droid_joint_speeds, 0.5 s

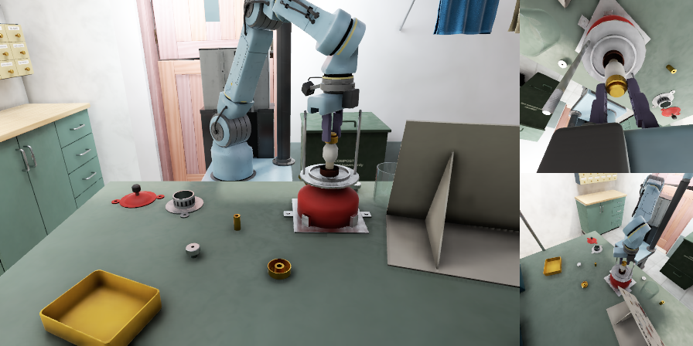R joints -49 22 -19 88 -16 83 -44, 470 294 201, 0 1 -100, 76 -65 0, 27. Torso joints 391. Base. Camera 1184 180 405, -92 -7 -39, -6 100 -3

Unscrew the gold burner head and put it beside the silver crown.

[0.33, -0.07, 0.42, 0.06, -0.16, -0.04, -1.84, 0.77, 0.002, 0.000, 0.000, 0.000]
